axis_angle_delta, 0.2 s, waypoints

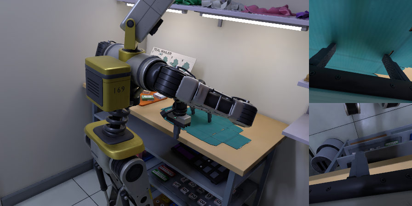R 248 -91 43, 0 0 -100, -7 100 0, 0. L 562 27 18, 32 2 -95, -7 100 0, 110. Base. Camera -516 -812 660, 59 70 -40, 78 -62 8

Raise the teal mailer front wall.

right position: 0.0 0.0 0.1; rotation: 0.03 0.05 1.00 0.5; gripper: 0.0
left position: -8.5 0.7 -1.6; rotation: 0.00 1.00 0.00 6.5; gripper: 11.0
base: 0.0 0.0 0.0
